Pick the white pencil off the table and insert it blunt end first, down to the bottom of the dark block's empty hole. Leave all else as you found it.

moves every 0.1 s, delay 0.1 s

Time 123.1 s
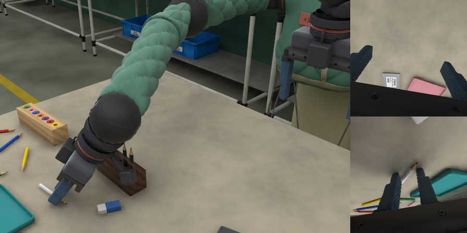C529 R443631397441581502492497400020e510572519 L563585404500600500578500438110e687546422

R500501503499500500494
hold
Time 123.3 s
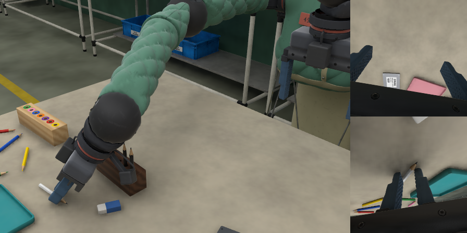C529 R443631397441581502492496400014e509572519 L563585404500600500578500438110e687546422

R500501503500500500495
hold
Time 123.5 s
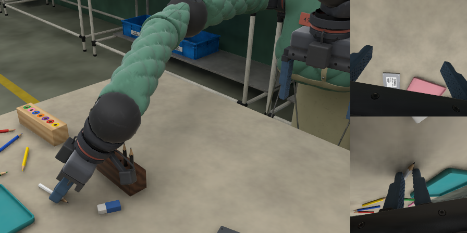C529 R442631397441581502491496400009e509572519 L563585404500600500578500438110e687546422

R501501503500499500497
hold
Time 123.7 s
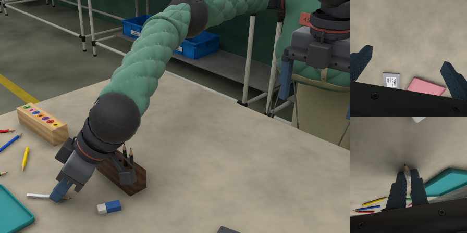C529 R442631397441581502491497400005e510572519 L563585404500600500578500438110e687546422

R501501504499500500497
hold
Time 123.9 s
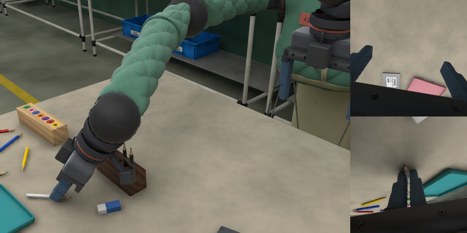C529 R442631397441581502492496400006e509572519 L563585404500600500578500438110e687546422

hold
R501501504500500499504
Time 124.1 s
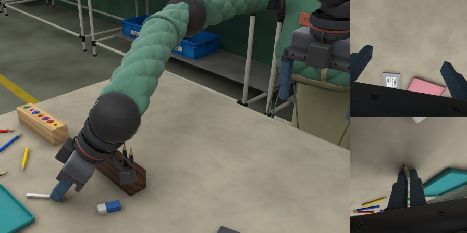C529 R442631397441581501492496400006e509572519 L563585404500600500578500438110e687546422

hold
R501501504500500500500
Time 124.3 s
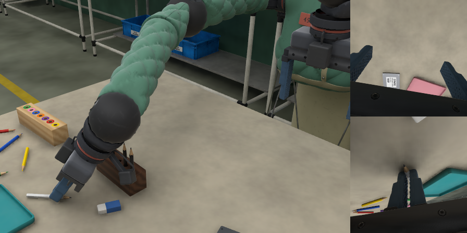C529 R442631397441581502492496400006e509572519 L563585404500600500578500438110e687546422

hold
hold
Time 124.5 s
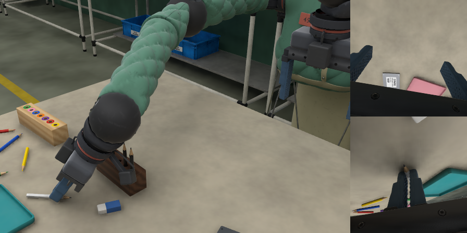C529 R442631397441581502492496400006e509572519 L563585404500600500578500438110e687546422

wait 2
R501493503496503500500
R502485502492507500500
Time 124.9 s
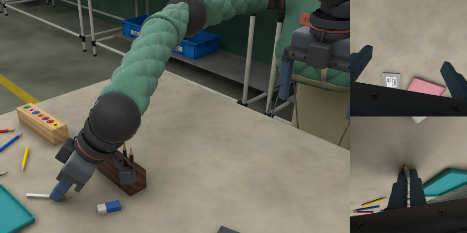C529 R442631397441581501492496400006e509572519 L563585404500600500578500438110e687546422

R503480501489509500500
R505481500486511500500
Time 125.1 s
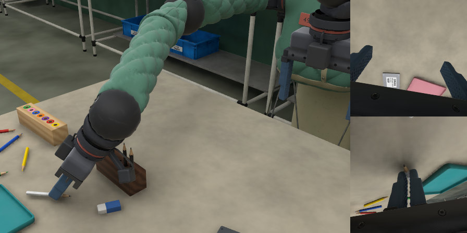C529 R442629397441581500487490401006e507570521 L563585404500600500578500438110e687546422

R505484500486511500500
R505486500486511500500
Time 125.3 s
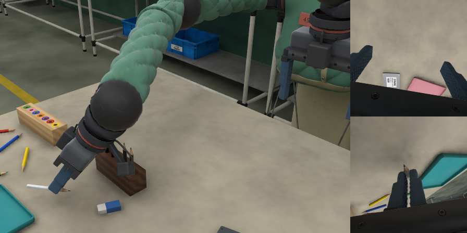C529 R443625397441580497479480404006e504567523 L563585404500600500578500438110e687546422

R507486499485512499500
R507487500486511499500
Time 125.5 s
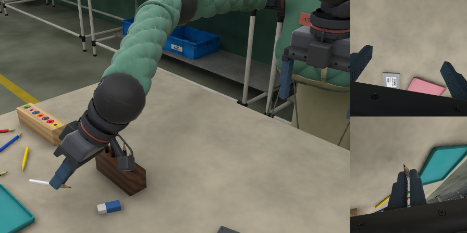C529 R445622396440580493471470409006e502564525 L563585404500600500578500438110e687546422

R507487501486511499500
R508487502486511499500
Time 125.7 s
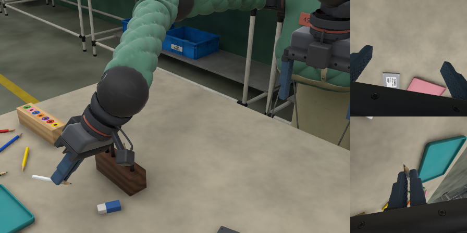C529 R446619395440579490463461416006e500562527 L563585404500600500578500438110e687546422

R508487503486511498500
R509487502485511498500
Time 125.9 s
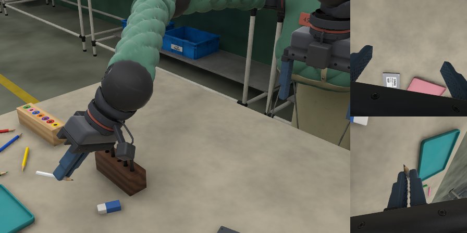C529 R448617395440579486456453424006e498560530 L563585404500600500578500438110e687546422

R509488503486511498500
R510488503486511497500
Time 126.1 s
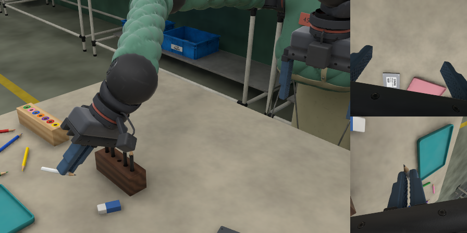C529 R449614396440578483449445434006e495559532 L563585404500600500578500438110e687546422

R511488503485511497500
R510488504485511497500
